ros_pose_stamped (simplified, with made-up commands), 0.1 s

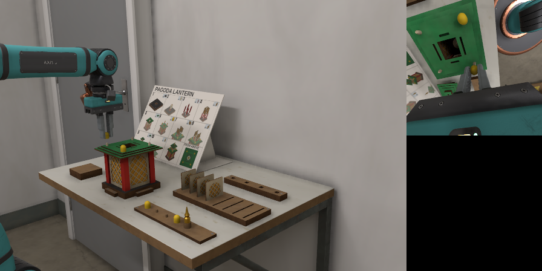R 398 149 182, 0 0 -100, -98 -22 0, 16. Camera 22 -1142 502, 48 84 -25, 87 -50 -2
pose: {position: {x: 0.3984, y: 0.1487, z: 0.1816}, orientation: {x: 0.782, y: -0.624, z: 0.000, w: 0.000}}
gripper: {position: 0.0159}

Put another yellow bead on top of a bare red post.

pose: {position: {x: 0.3982, y: 0.1480, z: 0.1776}, orientation: {x: 0.782, y: -0.624, z: 0.001, w: 0.000}}
gripper: {position: 0.0000}
